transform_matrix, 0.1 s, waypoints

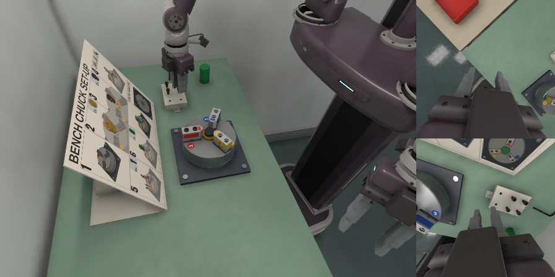R 467 -247 114, 0 1 -100, 34 -94 -1, 24. L 337 347 229, 31 17 -94, 49 -87 1, 48. Base. Camera 633 372 624, -26 -58 -77, -93 37 4
right matrix: 0.939 0.344 0.002 0.467 0.344 -0.939 0.014 -0.247 0.007 -0.012 -1.000 0.114; gripper: 0.024
left matrix: 0.815 0.492 0.305 0.337 0.463 -0.871 0.166 0.347 0.348 0.006 -0.938 0.229; gripper: 0.048
base: 0.000 0.000 0.000

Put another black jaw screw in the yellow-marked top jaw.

right matrix: 0.839 0.544 0.005 0.451 0.544 -0.839 0.009 -0.310 0.009 -0.004 -1.000 0.084
left matrix: 0.819 0.487 0.303 0.337 0.458 -0.873 0.167 0.348 0.345 0.002 -0.938 0.230
base: -0.001 0.000 0.000
